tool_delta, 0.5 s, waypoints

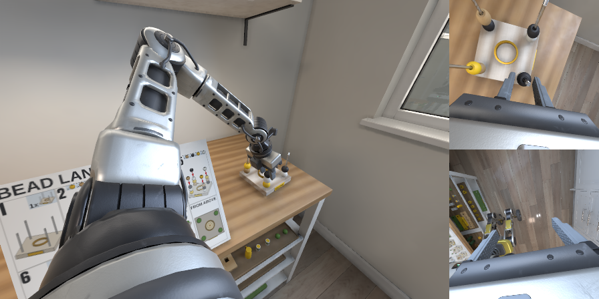R 399 20 -276, 0 100 0, 47 0 -88, 110. L 158 372 477, 33 91 24, 59 0 -81, 37. Base. Head 62 30. Camera 466, 0 50 87, 100 0 0

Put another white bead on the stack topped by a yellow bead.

R500500500 L506500486500500500502 E499500
